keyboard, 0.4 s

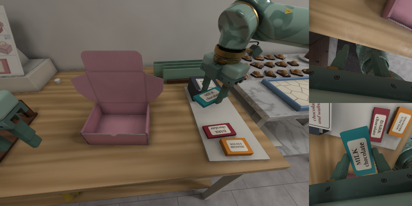R 187 263 313, 1 100 1, 48 0 -88, 51. L -290 242 130, -1 100 1, 99 0 14, 50. Base. Head -8 44. Camera 1220, 0 69 72, 100 0 0

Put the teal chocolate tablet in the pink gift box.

R> a95 f14 s34 q31 x4
